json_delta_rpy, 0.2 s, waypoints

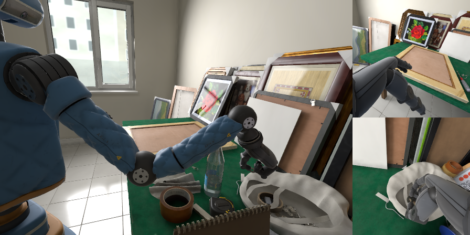R 397 -733 93, 26 25 -93, 23 -96 -19, 7, tips 17 29 108, 25 60 109, 6 44 65, -13 42 58. L 433 23 130, -4 -74 -67, -100 8 -2, 96, tips 17 13 122, 29 -106 123, 6 -107 125, -18 -107 121. Camera -163 -719 403, 87 42 -26, 45 -89 4

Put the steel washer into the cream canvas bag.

{"right": {"position": {"x": -50.1, "y": -31.7, "z": -65.1}, "rotation": {"roll": -4.2, "pitch": 9.1, "yaw": -2.2}, "grip": 0.00, "thumb": {"thumb_x": 0.9, "thumb_y": 3.1, "thumb_z": -1.3}, "index": {"index_x": 0.0, "index_y": -3.6, "index_z": -1.5}, "middle": {"middle_x": 0.0, "middle_y": 0.0, "middle_z": -0.1}, "ring": {"ring_x": 0.1, "ring_y": 0.0, "ring_z": -0.1}}, "left": {"position": {"x": 0.6, "y": 0.2, "z": -0.2}, "rotation": {"roll": -0.1, "pitch": -0.3, "yaw": 0.1}}}
